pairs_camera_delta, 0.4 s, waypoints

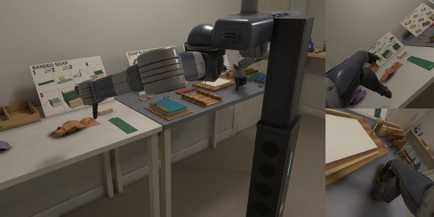R 523 -135 1866, 4 91 42, 38 -40 83, 20, tips 17 22 106, 17 71 108, 6 43 74, -10 40 66, -21 40 59. L -268 -19 1019, -18 59 79, 31 79 -52, 96, tips 15 12 123, 21 -106 124, 4 -106 125, -13 -107 122, -28 -104 102. Base. Camera 583, -2 -93 -38

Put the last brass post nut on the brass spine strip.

R: position x=+0 y=+1 z=+0 rotation rx=+0.1 ry=+0.0 rz=+0.0 grip=-8 thumb thumb_x=+1 thumb_y=+5 thumb_z=+0 index index_x=+1 index_y=-8 index_z=+0 middle middle_x=+0 middle_y=+0 middle_z=+0 ring ring_x=+0 ring_y=+0 ring_z=+0 little little_x=-1 little_y=+0 little_z=+0 | L: position x=+0 y=+0 z=+0 rotation rx=+0.0 ry=+0.0 rz=-0.1 thumb thumb_x=+0 thumb_y=+0 thumb_z=+0 | base forward=+0 left=+0 turn_left=+0.0
